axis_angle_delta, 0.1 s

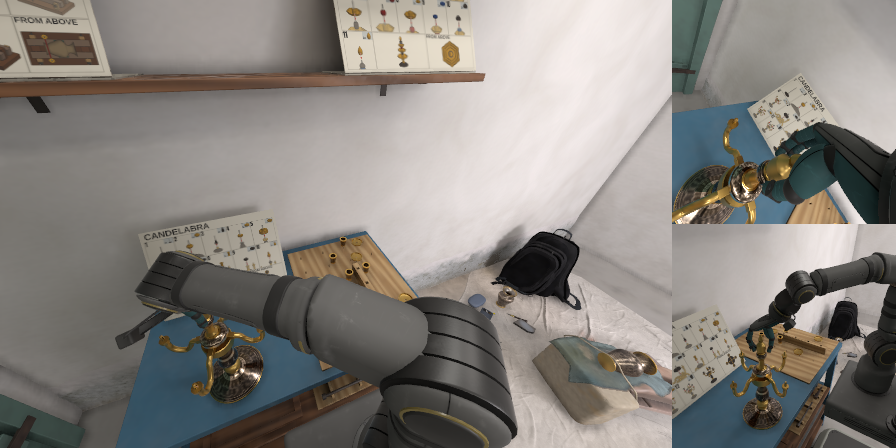R 365 293 288, -2 -1 -100, 96 29 -2, 31, tips 13 17 105, 20 60 105, 6 60 105. Base. Camera 21 128 707, 76 -29 -59, -36 -93 0

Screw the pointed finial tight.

position: 0.2 0.0 0.3; rotation: 0.03 -0.02 1.00 34.7; gripper: 3.0; thumb: 0.0 0.0 0.0; index: 0.0 0.0 0.0; middle: 0.0 0.0 0.0
base: 0.0 0.0 0.0
